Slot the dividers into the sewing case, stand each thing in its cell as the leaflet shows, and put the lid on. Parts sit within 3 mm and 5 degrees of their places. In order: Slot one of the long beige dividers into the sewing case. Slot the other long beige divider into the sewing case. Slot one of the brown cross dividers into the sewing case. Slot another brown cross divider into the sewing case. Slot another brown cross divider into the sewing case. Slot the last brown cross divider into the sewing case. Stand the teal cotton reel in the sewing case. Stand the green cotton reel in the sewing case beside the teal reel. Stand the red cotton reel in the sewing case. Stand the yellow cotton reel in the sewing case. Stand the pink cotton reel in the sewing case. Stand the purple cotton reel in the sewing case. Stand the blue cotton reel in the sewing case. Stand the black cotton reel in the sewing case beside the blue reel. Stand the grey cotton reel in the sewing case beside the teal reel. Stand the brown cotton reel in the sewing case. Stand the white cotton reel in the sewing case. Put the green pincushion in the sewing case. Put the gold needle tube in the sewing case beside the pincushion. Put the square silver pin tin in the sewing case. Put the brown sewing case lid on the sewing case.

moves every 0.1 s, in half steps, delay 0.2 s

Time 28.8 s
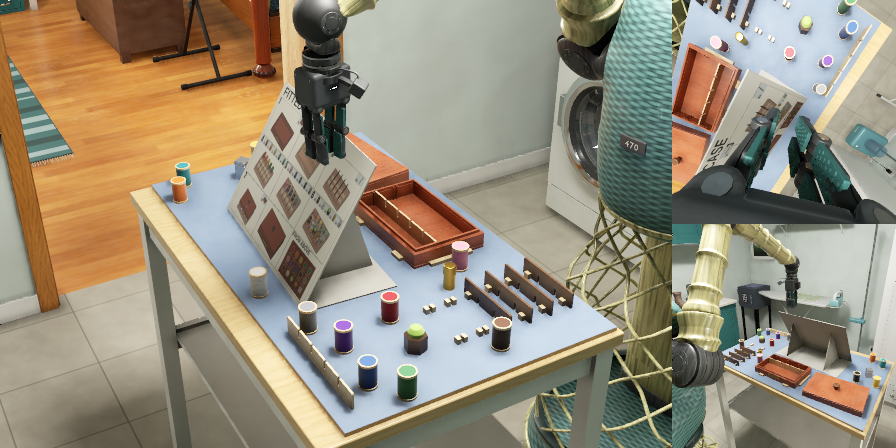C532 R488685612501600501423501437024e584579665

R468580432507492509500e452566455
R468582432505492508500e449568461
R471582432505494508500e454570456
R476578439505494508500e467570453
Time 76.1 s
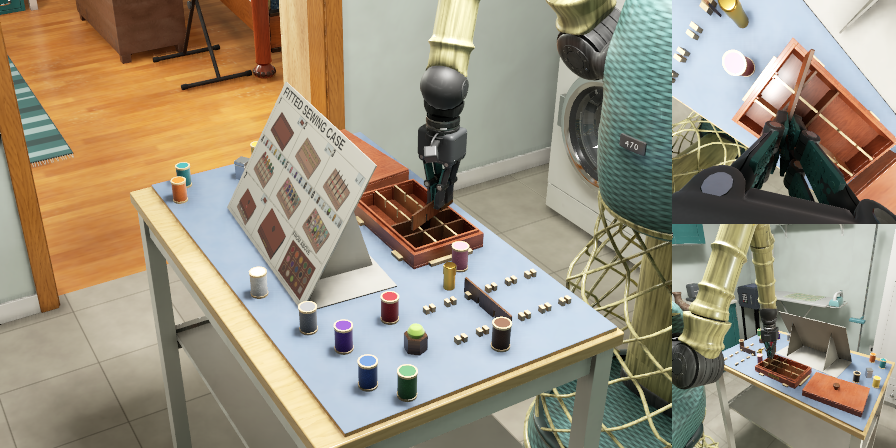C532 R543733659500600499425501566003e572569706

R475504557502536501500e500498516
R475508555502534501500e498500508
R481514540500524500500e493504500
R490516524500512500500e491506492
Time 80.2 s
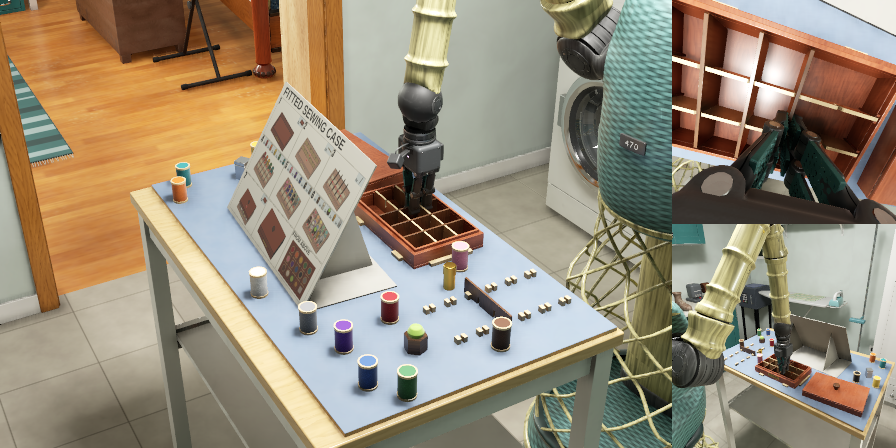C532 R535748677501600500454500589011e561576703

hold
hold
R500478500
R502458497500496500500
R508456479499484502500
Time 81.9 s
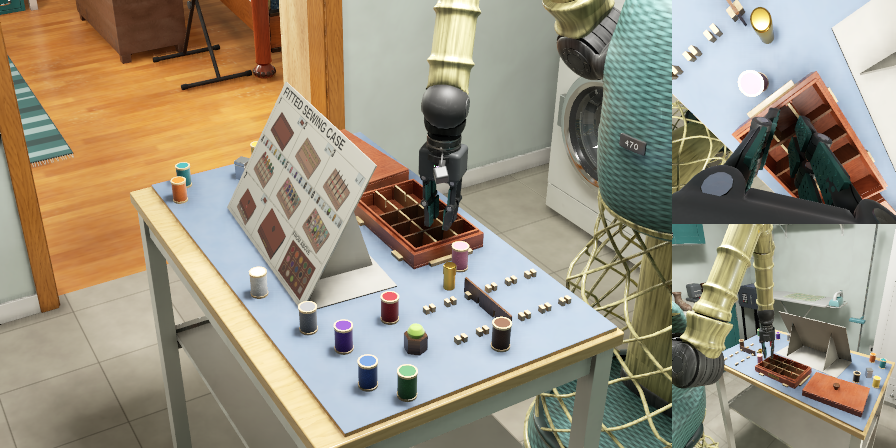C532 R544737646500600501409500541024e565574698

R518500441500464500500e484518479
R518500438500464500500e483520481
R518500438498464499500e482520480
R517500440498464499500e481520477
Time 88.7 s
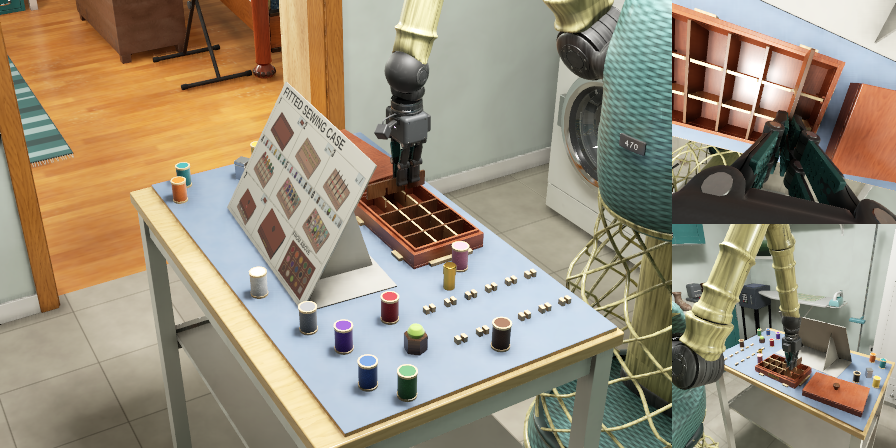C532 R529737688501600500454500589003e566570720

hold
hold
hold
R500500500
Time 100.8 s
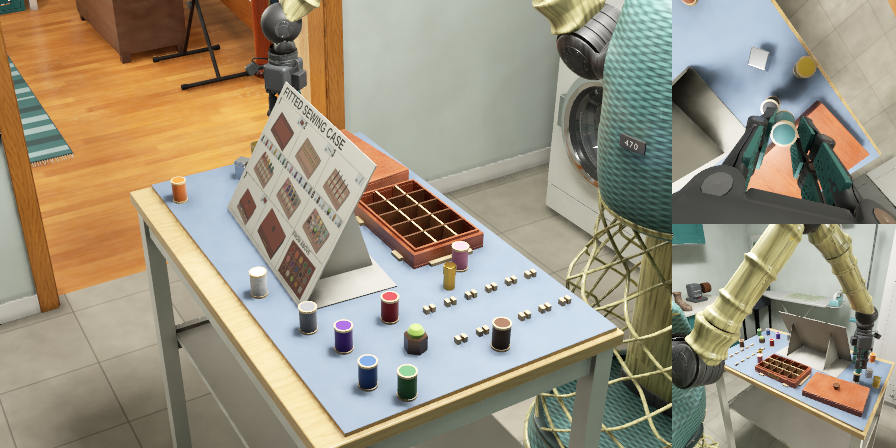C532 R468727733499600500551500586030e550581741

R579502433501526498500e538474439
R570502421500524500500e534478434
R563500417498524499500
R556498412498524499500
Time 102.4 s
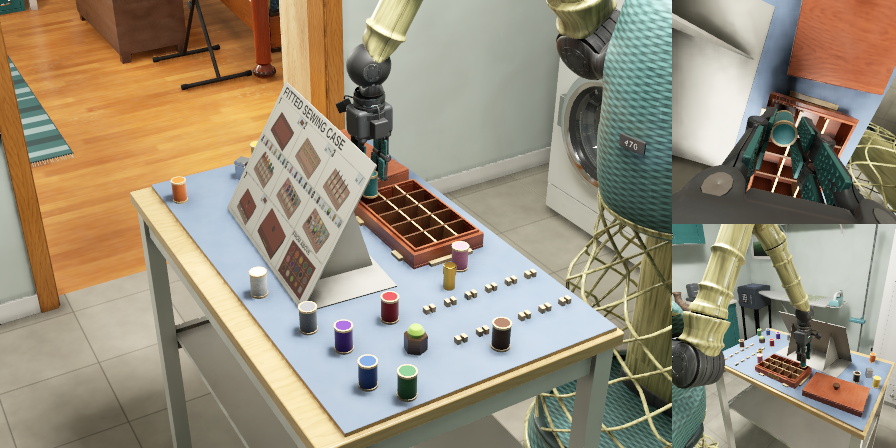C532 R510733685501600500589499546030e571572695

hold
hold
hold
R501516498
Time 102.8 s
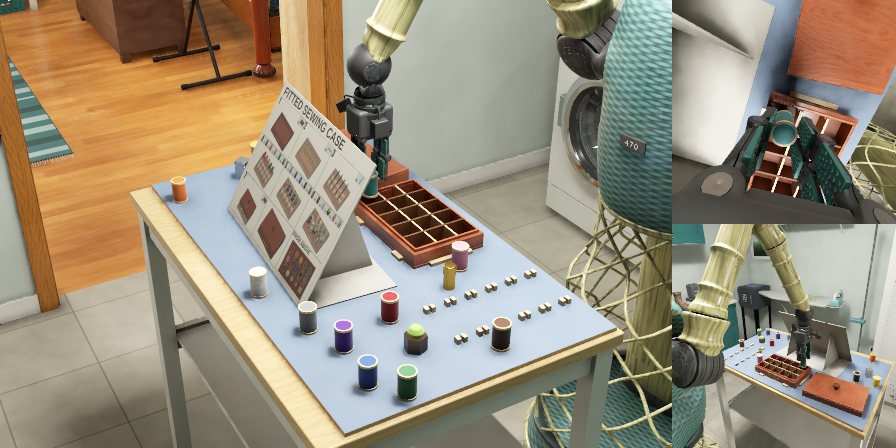C532 R510732684501600500589500546030e571572695

R498536499
R498544499
R500540500
R502528501
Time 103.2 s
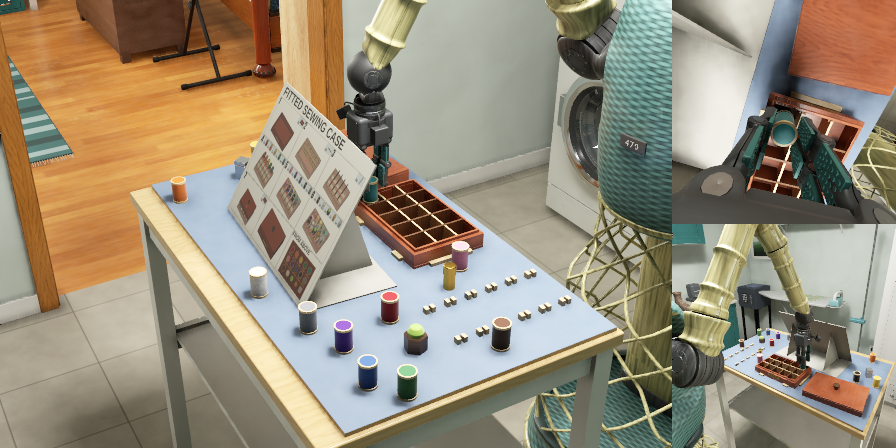C532 R510738684501600500589499546030e568574694

R502516501
R501506498
R501502498
hold
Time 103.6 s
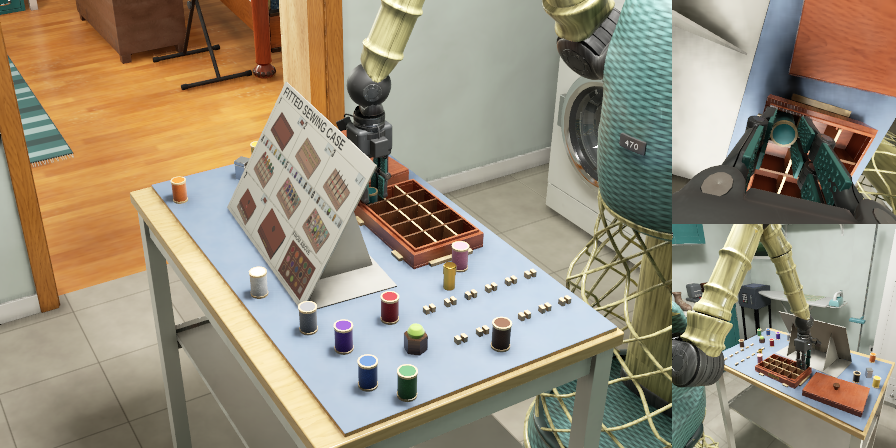C532 R510743684501600500589500546030e563577693

hold
hold
hold
R500500500500500500510
R500500500500500500505
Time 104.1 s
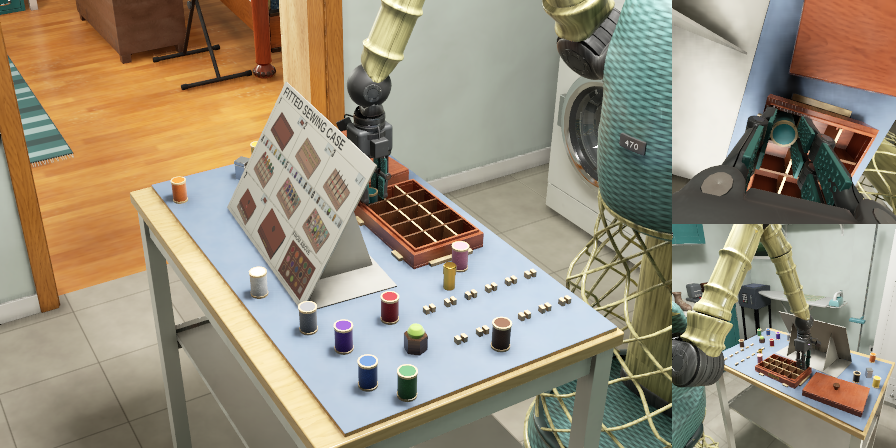C532 R510743684500600500589500546030e563577693

hold
hold
hold
hold
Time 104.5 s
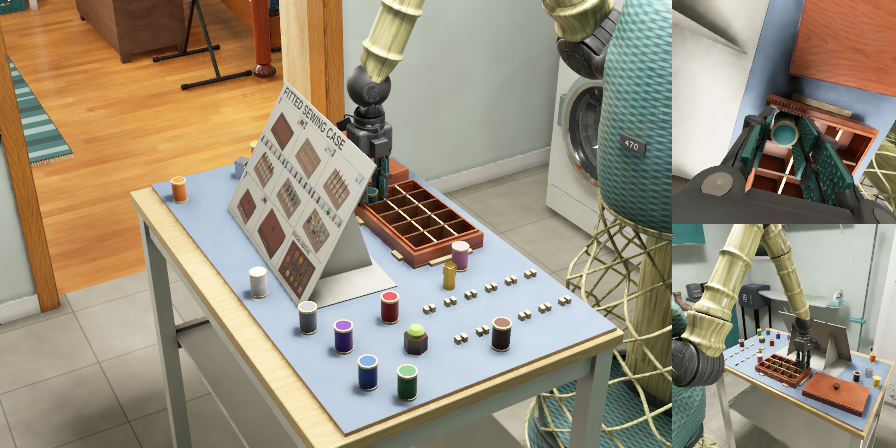C532 R510743684500600500589500546035e563577693

R500478500e516488512
R503460495
R516464465500492500500
R529482431500482500500
R535498409500478500500
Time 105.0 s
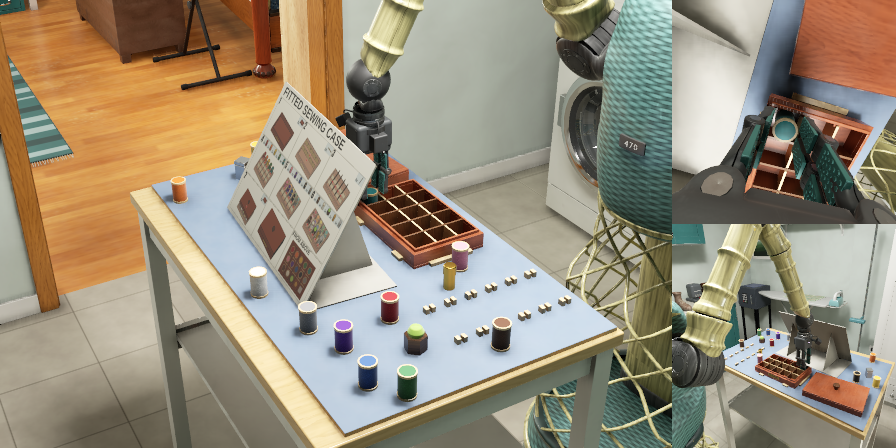C532 R510739684500600500589500546035e566575695

R539504402500476500500
R541504403500474500500
R542502402498474499500
R542502402498474499500
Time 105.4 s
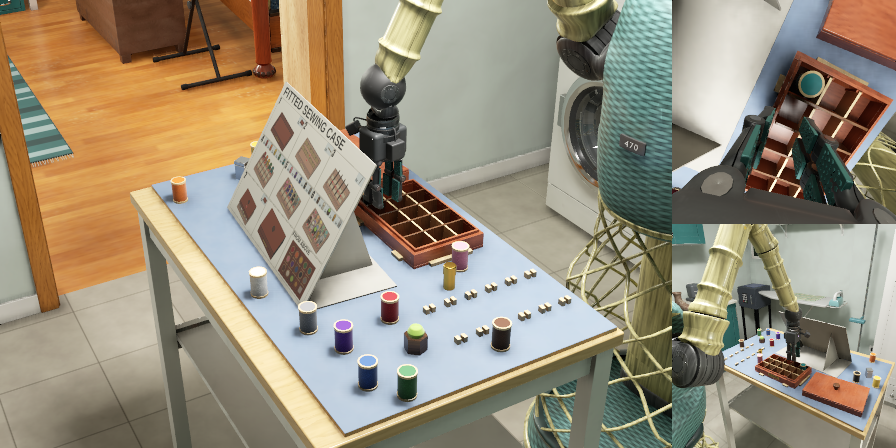C532 R517737666500600500580500560035e573574685

R540500401498476499500
R540498401498476499500e523508460
R538498400498474499500e521510464
R534500399500474500500e518514462
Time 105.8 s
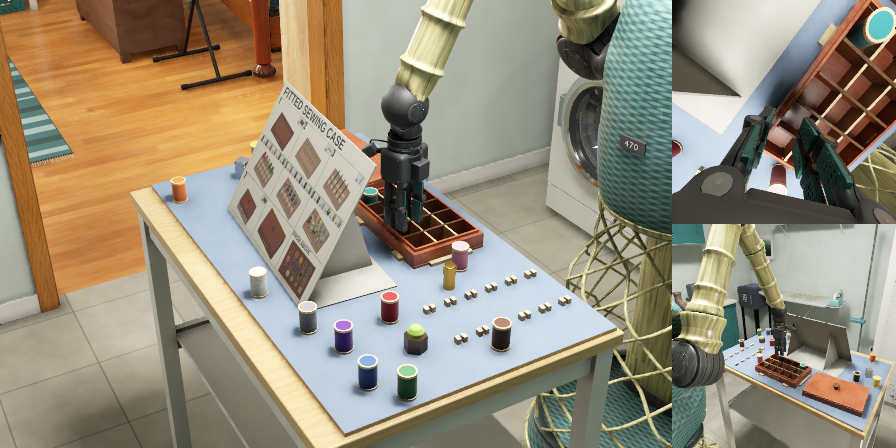C532 R526737645500600500567500574035e580576674

R528500398500474500500e516516461
R518498395498474499500e510520459
R509500394498474499500e503526460
R497502394497476501500
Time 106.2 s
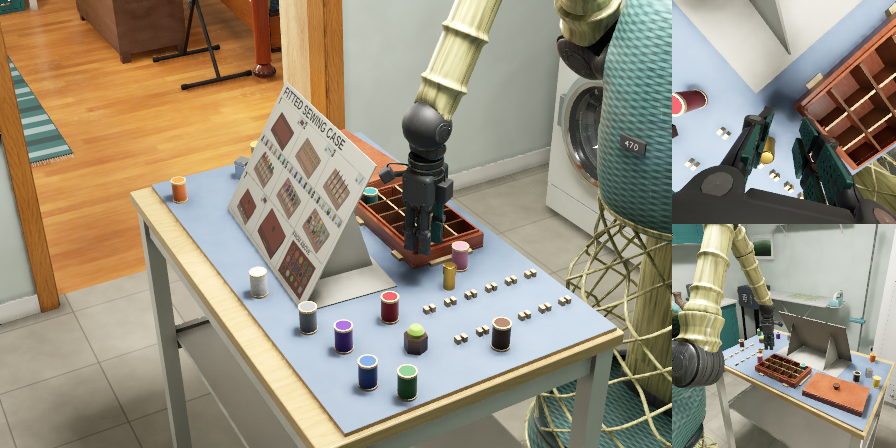C532 R534737623500600501552499586035e585579664

R490502394497476501500e476532470
R485500396498476499500e460536477
R480500396498476499500e463540471
R477502398499476502500e472546465
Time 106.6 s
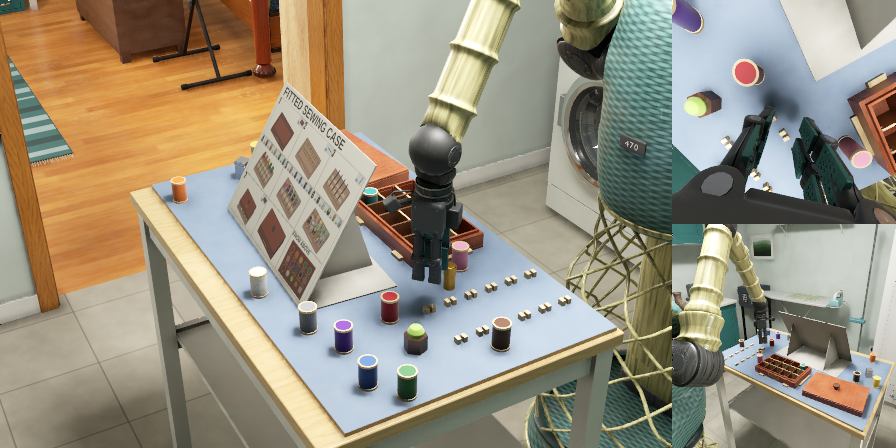C532 R534737599500600500534500594035e584586655

R478502396499476502500e462550470
R476500395500476500500e451554476
R472498398498476499500
R471498399497476501500
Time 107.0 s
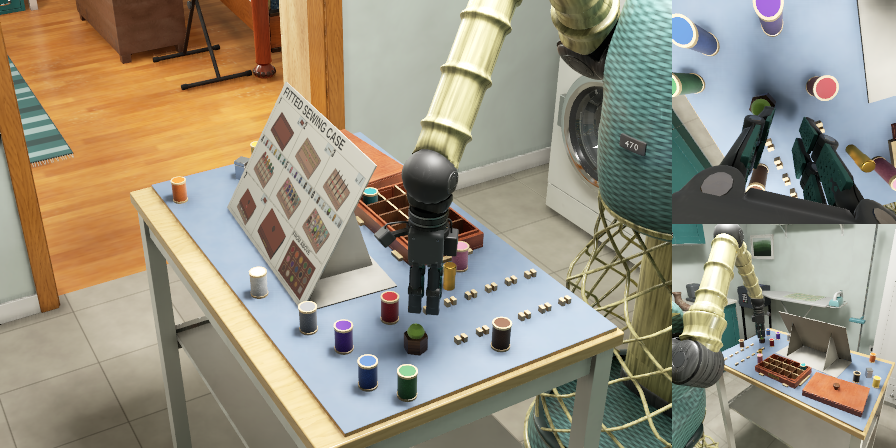C532 R530737577500600501517499599035e577596648

R476496400497476501500e466564466
R478496408499478502500e459566476
R478498422499482502500e468562476
R484504444497488501500e483546478
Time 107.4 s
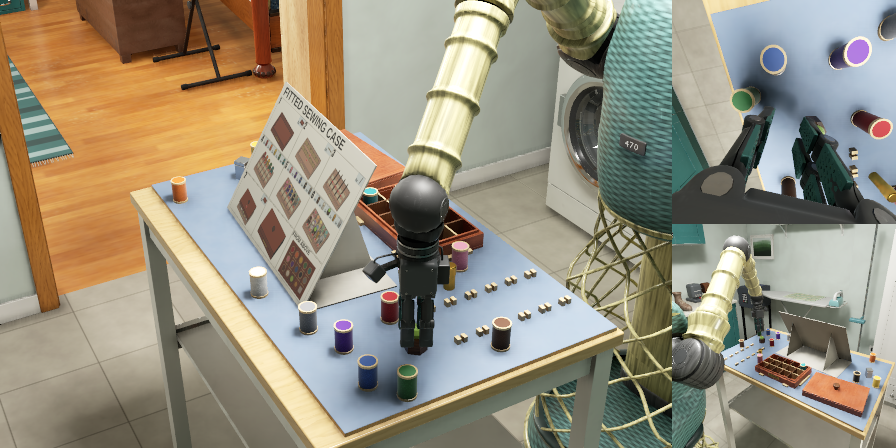C532 R524736554501600501498499600035e568610641

R493506465497492501500
R498504483
hold
R499500502
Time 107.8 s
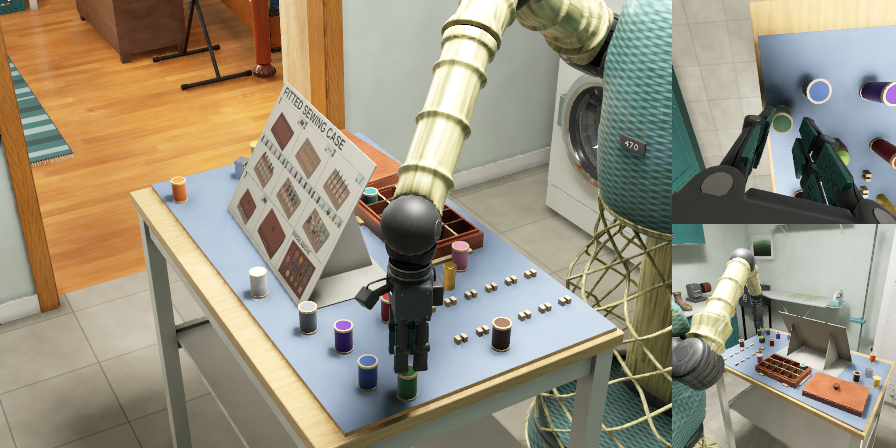C532 R520737541500600500488500599035e563620637

R499500502500500500500
hold
hold
hold
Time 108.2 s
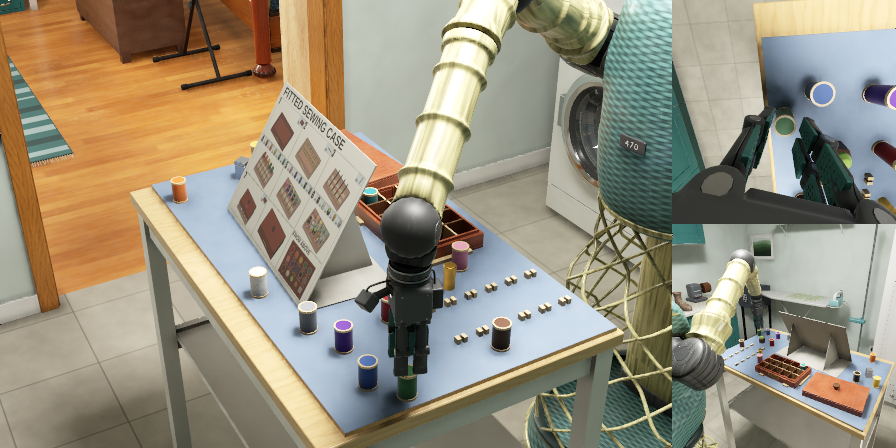C532 R520737541500600500488500599035e563621636

hold
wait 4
R501518503500500500511
R502534504
R501534503
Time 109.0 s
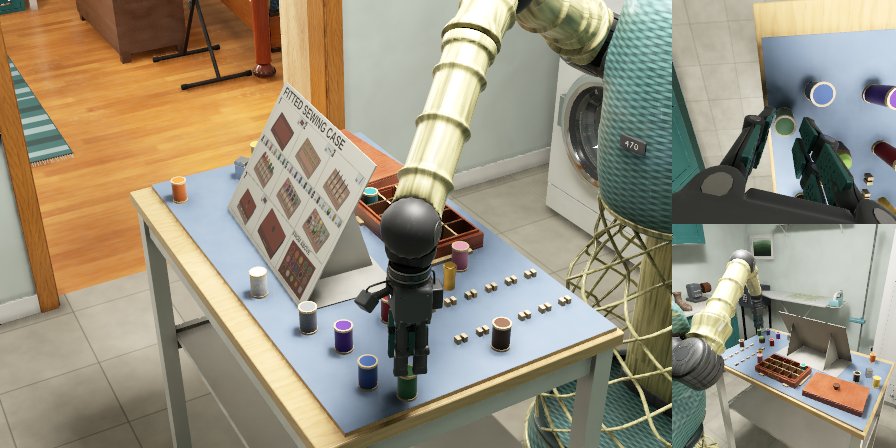C532 R520738541500600500488500599035e563621636

R500524500
R500512500
hold
hold
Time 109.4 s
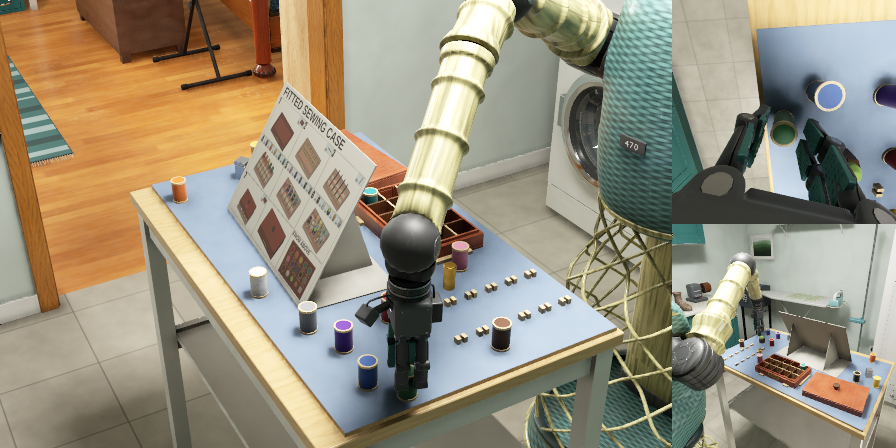C532 R520744541500600500488500599046e563624635

hold
R502498501500500500481
hold
R500500500
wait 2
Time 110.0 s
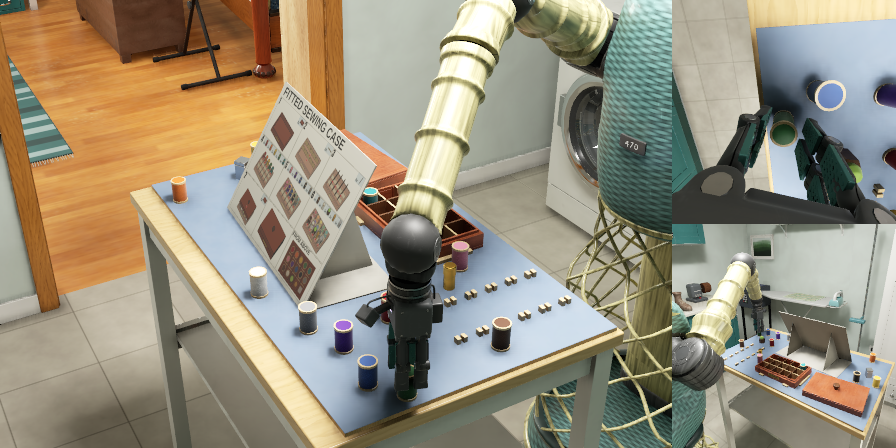C532 R520744541500600500488500599034e563624635

hold
R500500500500500500496
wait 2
R500480500
R502458504
R512442528500508500500
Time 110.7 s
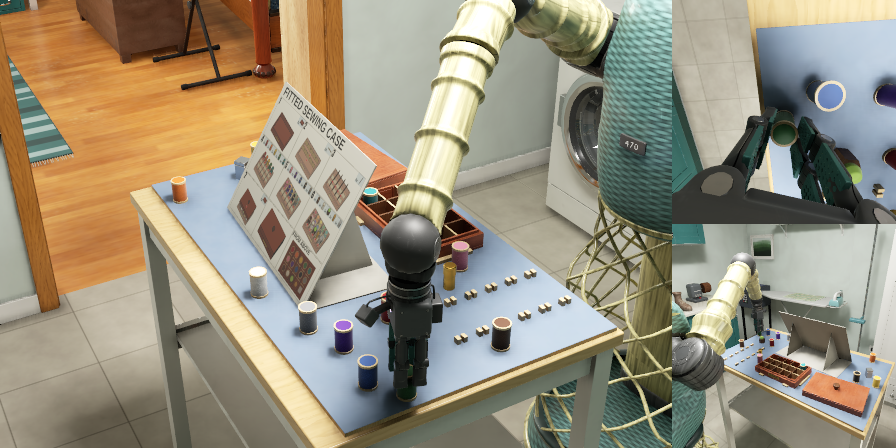C532 R520744541500600500488500599030e563624635

R521442554500516500500
R526450578500522500500
R529462593501526498500
R528472602501528498500e524420558
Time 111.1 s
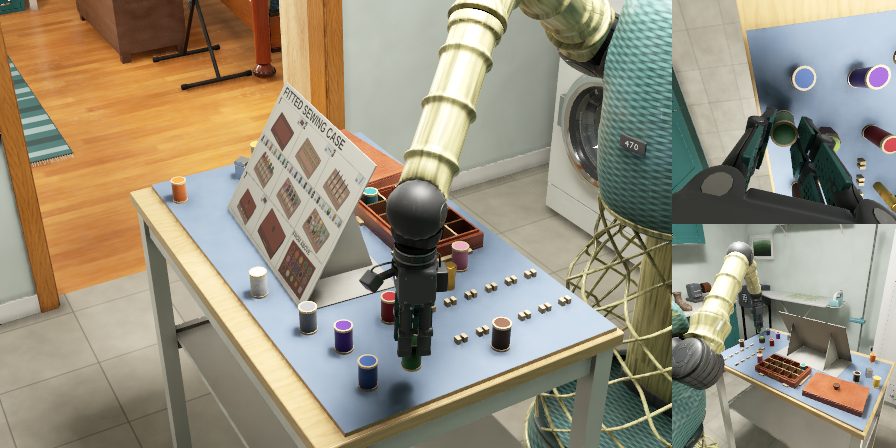C532 R523732549500600499495501600030e566613640

R527480604501528498500e524428558
R526486606503526499500e527436553
R523490606503526499500
R520494607501526498500
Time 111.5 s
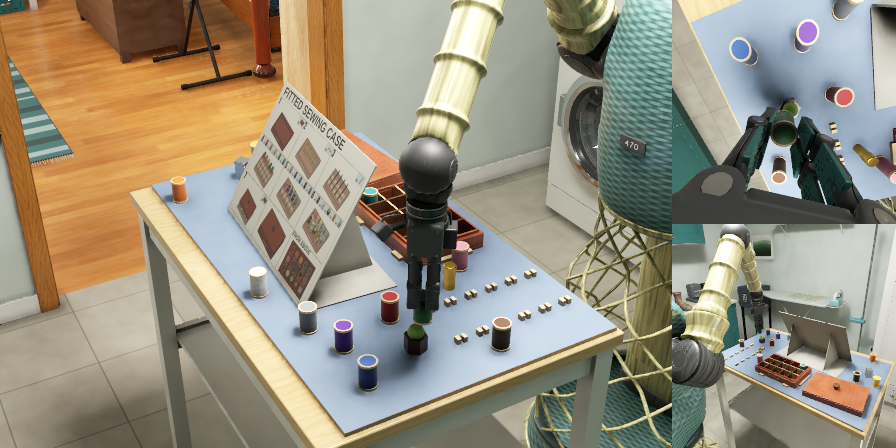C532 R529727571500600499516501599030e572595652

R518498608501526498500
R512500609501526498500
R510502608503526499500
R503502609503526499500
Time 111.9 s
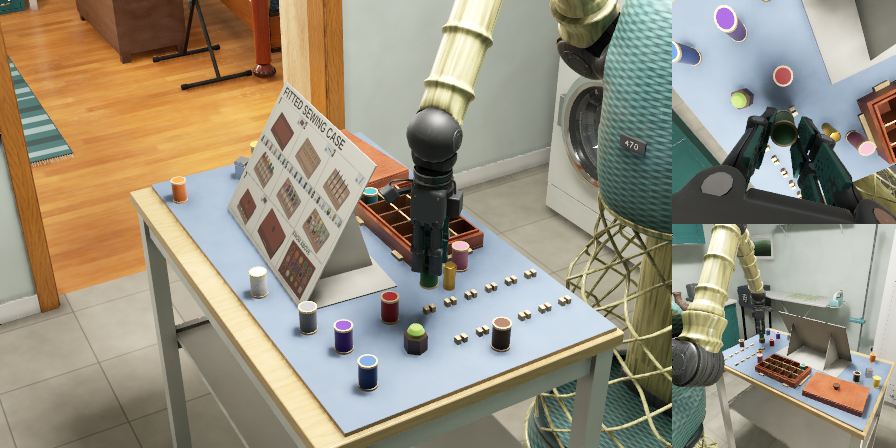C532 R533726595500600499535501594030e578583664

R497502607500528500500
R487502608500528500500e501474549
R481502607503528499500e495480548
R476502604503528499500
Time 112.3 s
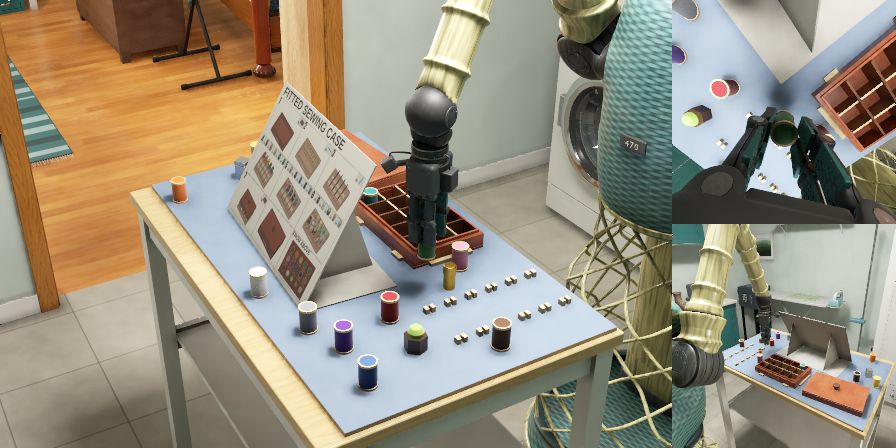C532 R534726618500600499554501584030e582575674

R470504603502528501500
R466502601502528501500
R462502600500528500500
R461502602500528500500
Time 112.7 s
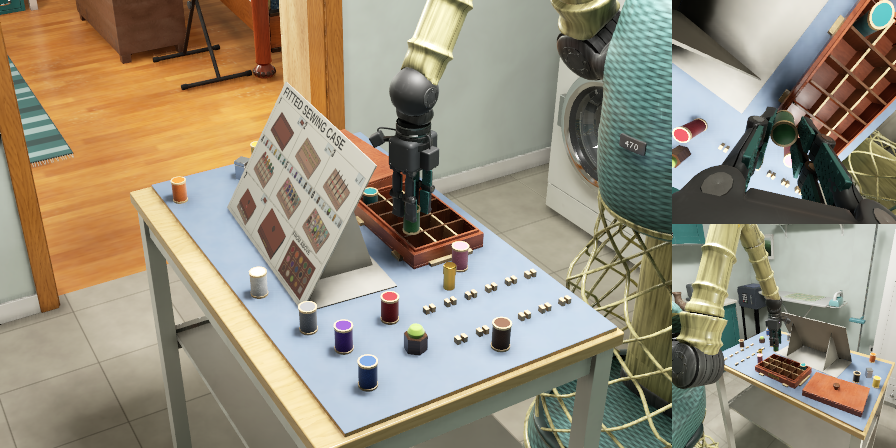C532 R528727641500600499570500571030e580571685

R462500600502528501500e483494545
R465500595502526501500e486496540
R468506586502524501500e484500530
R481532556503516499500
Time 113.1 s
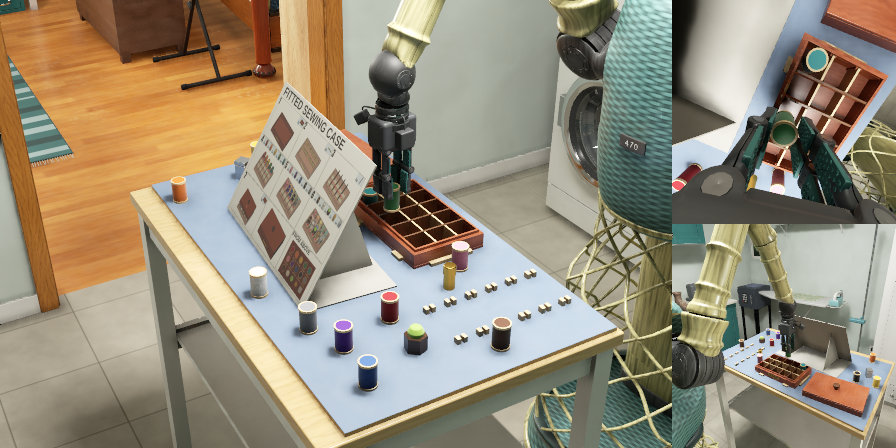C532 R519728664500600499584500555030e576569696

R491556523
R496560502502502501500
R498548499
R502534501
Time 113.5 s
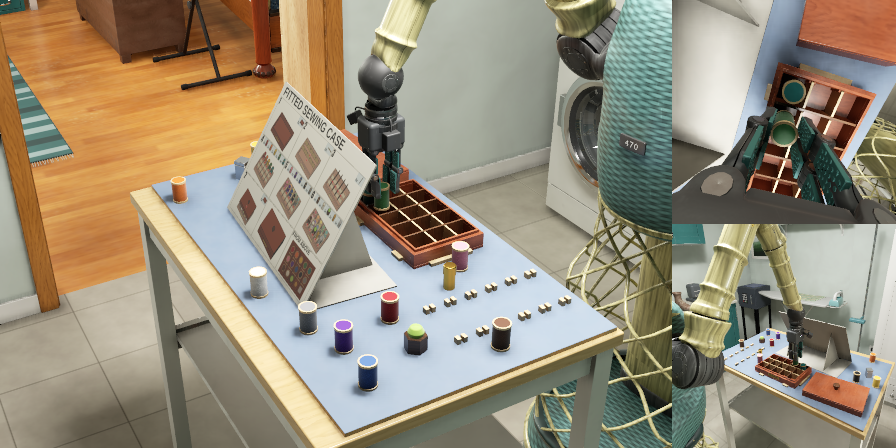C532 R516736674501600500589499546030e569572699

R502524501
R501514498
hold
hold
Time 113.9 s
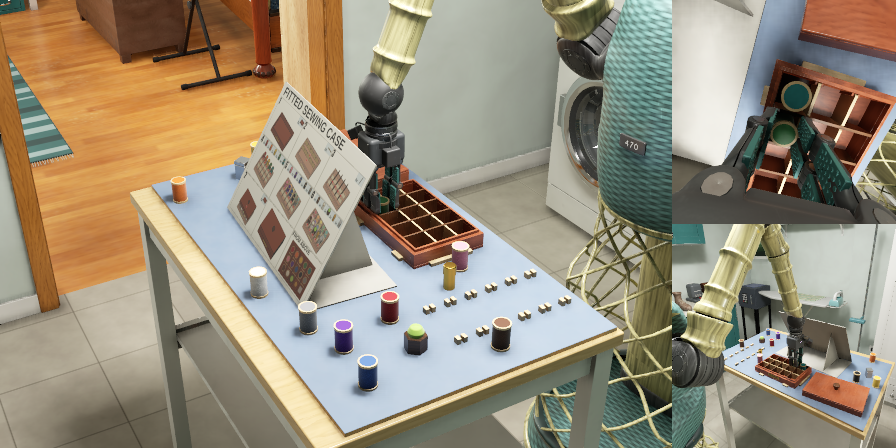C532 R516743674501600499589500546030e563577696

hold
hold
R500500500500500500510
R500500500500500500504
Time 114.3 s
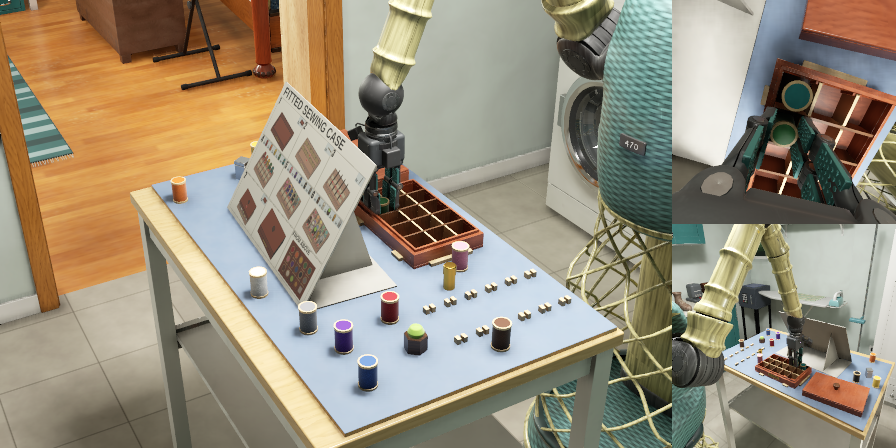C532 R516743674501600499589500546030e563577696

hold
hold
hold
hold
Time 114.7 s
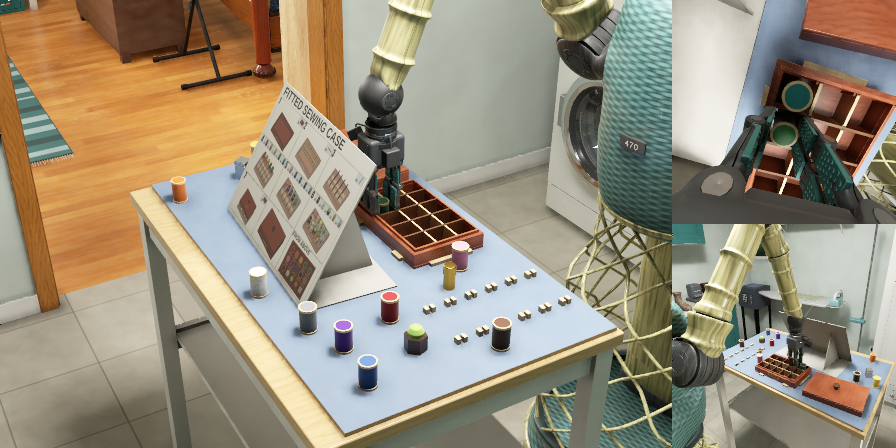C532 R516743674501600499589500546034e562577696

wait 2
R501478498
R503460495
R514466469500498500500
R523484437500496500500e527494470
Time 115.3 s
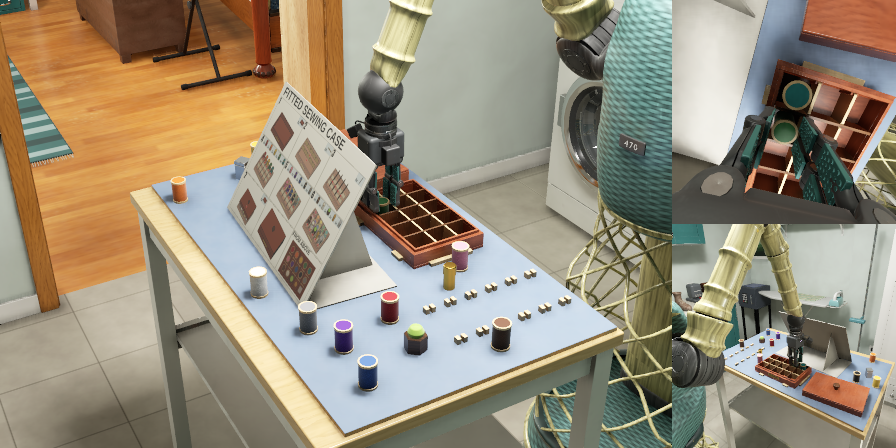C532 R516740674500600499589500546034e564576696

R526496416500494500500e526502452
R532500410500494500500e526506444
R538500408500494500500e528506445
R539498407500494500500e529508447
